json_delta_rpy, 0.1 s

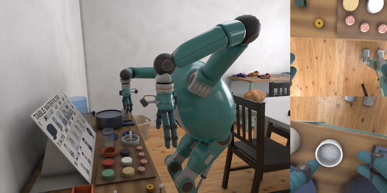R 399 -165 65, 0 1 -100, -24 97 1, 58, tips 0 -39 145, 12 36 146, -12 36 146. L 335 481 166, 0 0 -100, 0 -100 0, 126, tips 0 75 145, 12 -74 147, -12 -74 147. Base. Camera 515 1054 438, -19 -95 -23, -98 20 -2

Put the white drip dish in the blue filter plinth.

{"right": {"position": {"x": 0.3, "y": -5.3, "z": -3.2}, "rotation": {"roll": 0.0, "pitch": 0.1, "yaw": 0.4}, "grip": 0.47}}
